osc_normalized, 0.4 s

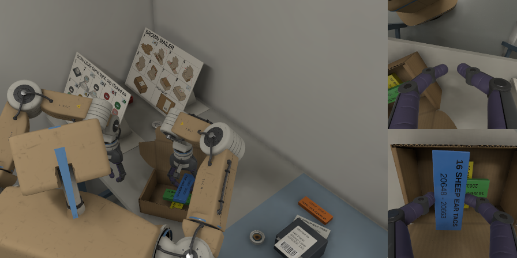R 433 -115 913, -1 -1 -100, 0 100 -1, 36, tips 0 -31 146, 0 22 146. L 384 118 931, 0 0 -100, 33 94 0, 12, tips 0 15 146, 0 -14 147. Base. Camera -470 -447 1983, 72 24 -65, 31 -95 0

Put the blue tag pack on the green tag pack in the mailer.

[0.049, 0.112, -0.013, 0.003, 0.003, 0.028, 0.66, 0.000, 0.000, 0.000, 0.000, 0.000, 0.000, -0.001, 0.005, 0.000, 0.000, 0.000, 0.000, 0.80, 0.000, 0.000, 0.000, 0.000, 0.000, 0.000, 0.000, 0.000, 0.000]
